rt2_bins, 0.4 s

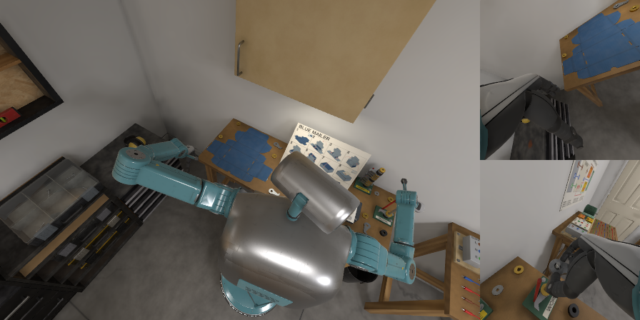R 471 -574 172, 41 -1 -91, -5 -100 -1, 17, tips 18 25 107, 17 67 108, 6 45 62. L 285 525 192, -17 -4 -98, -95 -26 17, 96, tips 15 12 123, 21 -106 124, 4 -106 125. Base. Camera -231 89 1149, 54 17 -82, 35 -93 4

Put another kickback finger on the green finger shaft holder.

0 128 128 91 128 128 128 251 128 128 128 128 128 128 128 128 128 128 128 128 128 128 128 0 128 128 128 128 128 128 128 128 128 128 128 128
